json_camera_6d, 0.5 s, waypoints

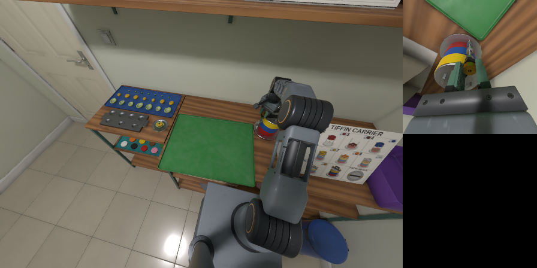R 373 -124 789, 0 56 83, -57 -68 46, 24. Base. Head 14 55. Camera 744, 0 -57 -82
{"arm": {"position": [0.373, -0.124, 0.789], "rotation": [-0.823, 0.472, -0.315, -0.568, -0.680, 0.463], "gripper": 0.024}, "base": [0.000, 0.000, 0.000], "head": [0.253, 0.968]}

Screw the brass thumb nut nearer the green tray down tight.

{"arm": {"position": [0.373, -0.124, 0.789], "rotation": [-0.978, -0.174, 0.119, 0.211, -0.813, 0.543], "gripper": 0.017}, "base": [0.000, 0.000, -0.001], "head": [0.244, 0.966]}
